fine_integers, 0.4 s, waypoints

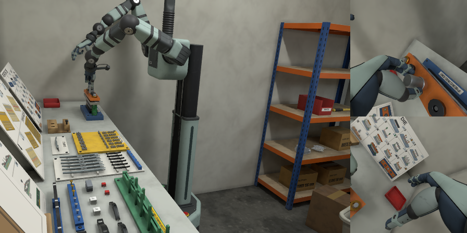R 494 -198 298, 0 0 -100, 99 10 0, 81, tips 13 -11 103, 20 89 104, 5 90 105, -9 34 56. L 464 -60 157, 1 0 -100, 4 100 0, 30, tips 12 -18 105, 20 -60 106, 5 -60 105, -8 -34 55. Base. Camera 734 1626 470, -41 -87 -26, -91 41 8
49405,-19778,29768,21021,23293,2,8060,1263,-1061,10321,1967,8893,10429,545,8961,10528,-851,3387,5550,46366,-6022,15693,594,31336,-22,2964,1229,-1801,10452,2044,-6045,10554,534,-6005,10528,-839,-3389,5465,0,0,0

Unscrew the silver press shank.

49430,-19855,29745,21021,23293,2,8060,1251,-1032,10330,1924,8899,10427,552,8963,10528,-853,3388,5539,46174,-5889,15577,13694,28139,28,2964,1217,-1776,10452,2043,-6052,10552,533,-6012,10525,-839,-3416,5457,-10,-2,0
